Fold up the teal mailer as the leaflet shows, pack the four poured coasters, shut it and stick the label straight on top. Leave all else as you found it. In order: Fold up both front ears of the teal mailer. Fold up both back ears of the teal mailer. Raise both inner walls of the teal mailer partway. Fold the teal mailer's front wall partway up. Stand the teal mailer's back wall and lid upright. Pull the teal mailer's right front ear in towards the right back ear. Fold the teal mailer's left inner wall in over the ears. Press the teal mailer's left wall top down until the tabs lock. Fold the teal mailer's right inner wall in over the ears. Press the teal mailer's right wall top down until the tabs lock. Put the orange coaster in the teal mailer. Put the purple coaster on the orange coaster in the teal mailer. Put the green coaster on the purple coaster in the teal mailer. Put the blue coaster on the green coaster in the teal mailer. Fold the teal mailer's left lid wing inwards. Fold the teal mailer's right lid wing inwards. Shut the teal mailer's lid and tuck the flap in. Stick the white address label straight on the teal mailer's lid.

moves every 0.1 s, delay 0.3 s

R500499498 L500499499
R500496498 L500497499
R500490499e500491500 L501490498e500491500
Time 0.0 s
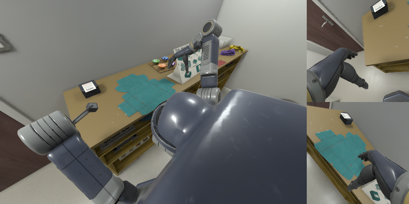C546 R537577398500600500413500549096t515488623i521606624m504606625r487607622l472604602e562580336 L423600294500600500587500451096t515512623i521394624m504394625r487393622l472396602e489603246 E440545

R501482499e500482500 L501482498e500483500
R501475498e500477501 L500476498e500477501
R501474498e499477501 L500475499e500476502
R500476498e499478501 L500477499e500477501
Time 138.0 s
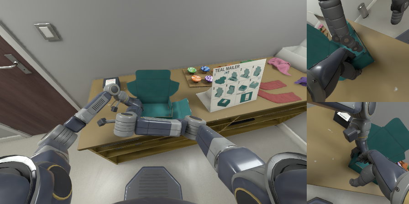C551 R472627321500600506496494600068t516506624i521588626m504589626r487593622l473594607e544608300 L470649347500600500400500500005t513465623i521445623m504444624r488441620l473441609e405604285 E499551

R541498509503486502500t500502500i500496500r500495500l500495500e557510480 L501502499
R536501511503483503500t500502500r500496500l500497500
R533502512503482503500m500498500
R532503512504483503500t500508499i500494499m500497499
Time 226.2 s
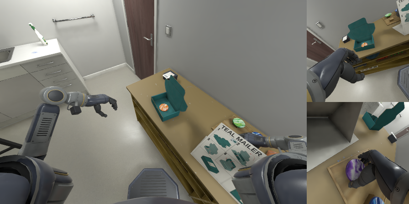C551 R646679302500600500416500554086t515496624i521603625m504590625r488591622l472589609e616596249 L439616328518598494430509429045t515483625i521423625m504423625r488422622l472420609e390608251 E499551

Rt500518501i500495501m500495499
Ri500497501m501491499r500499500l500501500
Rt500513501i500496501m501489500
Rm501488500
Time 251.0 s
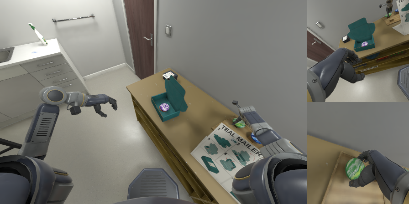C551 R664678344500600500597500523084t515499625i521596625m504601626r488600622l473596606e611597269 L439616328518598494430509429045t515483625i521423625m504423625r488422622l472420609e390608251 E499551

R500499499t500501500i500501500m500496499r500495500l499496500
Rt500499500m500496499r500495500l500497500
Rm500495500r500495500l500501499
Rt500504500i500497500m500499500r500497500l499508498
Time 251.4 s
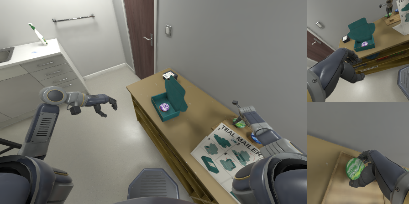C551 R664678344500600500597500523081t515500624i521596625m504595625r488593622l473585610e611597269 L439616328518598494430509429045t515483625i521423625m504423625r488422622l472420609e390608251 E499551

Rt500512501i500494501m500499501
Rt501519500i499491501m500498500
Rt501519500i499490501m500495500
Rt501518500i499488501m500493500r500499500l501500500
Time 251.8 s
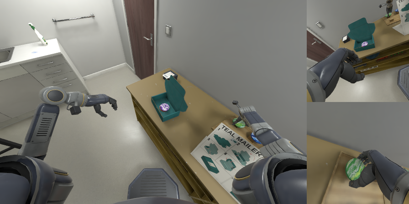C551 R664678344500600500597500523079t515500624i521594625m504594625r488589622l473586610e611597269 L439616328518598494430509429045t515483625i521423625m504423625r488422622l472420609e390608251 E499551

Rl500499500
hold
hold
R499490499
R498479499
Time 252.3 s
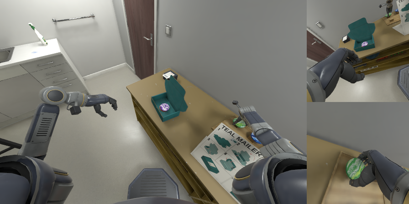C551 R664678344500600500597500523077t515503624i521594625m504594625r488588622l473590609e611597269 L439616328518598494430509429045t515483625i521423625m504423625r488422622l472420609e390608251 E499551

R496466499500498500500e512487487
R490458500500496501500e514484483
R478459501500491501500e513487479
R465463503500486500500e510491477
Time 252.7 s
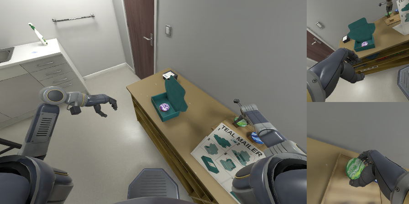C551 R663673344500600500597500523077t515503624i521594625m504594625r488588622l472590609e612596267 L439616328518598494430509429045t515483625i521423625m504423625r488422622l472420609e390608251 E499551

R459465504500483500500e508492480
R456467504500482500500e507490484
R455468504500482500500e507488488
R455470503500483501500e506489492
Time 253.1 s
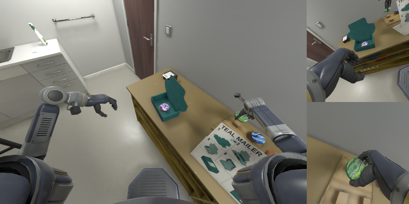C551 R650654346500600500591500541076t515503624i521594625m504594625r488588622l472590609e619590256 L439616328518598494430509429045t515483625i521423625m504423625r488423622l472420609e390608251 E499551

R452476501500485501500t499517500i500488501e503494495
R449483498500488501500e501497498
R447492494500491500500e499502500
R447499491500494500500e497507503
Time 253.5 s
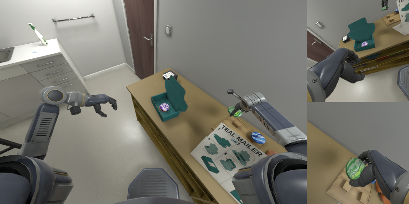C551 R633642347500600501580499561076t515503624i521594625m504594625r488588622l472590609e621586252 L439616328518598494430509429045t515483625i521423625m504423625r488422622l472420609e390608251 E499551

R446503490500495501500e496509506
R447505490499496501500e495510510
R447505489499496500500e493511513
R447505489500496500500t502518500e491512516
